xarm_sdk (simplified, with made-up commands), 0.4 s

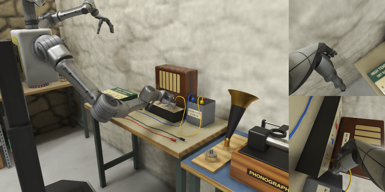R 722 -377 101, 73 -45 -51, 55 83 5, 0, tips 18 39 122, 19 61 123, 7 49 67, -11 47 60. L 644 360 528, 0 0 -100, -100 0 0, 104, tips 9 10 133, 25 -112 135, 7 -113 135, -11 -113 131. Base. Camera -184 -1406 610, 52 79 -31, 82 -56 -5
right.set_servo_cartesian([721.8, -376.8, 101.0, 174.9, 58.9, 142.2])
right.set_gripper_position(0)
right.move_thumb(17.8, 39.1, 121.5)
right.move_index(19.0, 61.3, 123.4)
right.move_middle(6.8, 49.3, 67.2)
right.move_ring(-11.2, 47.1, 59.9)
left.set_servo_cartesian([644.1, 359.9, 528.0, 179.9, 0.0, -89.9])
left.set_gripper_position(850)
left.move_thumb(8.8, 9.9, 133.1)
left.move_index(24.9, -112.5, 134.9)
left.move_middle(6.5, -112.6, 135.3)
left.move_ring(-11.4, -113.3, 131.3)
base.move(0.0, 0.0, 0.0)

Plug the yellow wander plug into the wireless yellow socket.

right.set_servo_cartesian([721.7, -376.7, 95.9, 174.9, 58.9, 142.2])
right.set_gripper_position(2)
right.move_thumb(17.8, 50.1, 117.5)
right.move_index(20.5, 51.7, 118.7)
right.move_middle(6.9, 49.3, 67.3)
right.move_ring(-10.7, 47.1, 59.3)
left.set_servo_cartesian([644.1, 359.9, 528.0, 179.9, 0.1, -89.9])
base.move(-0.1, -0.1, 0.0)
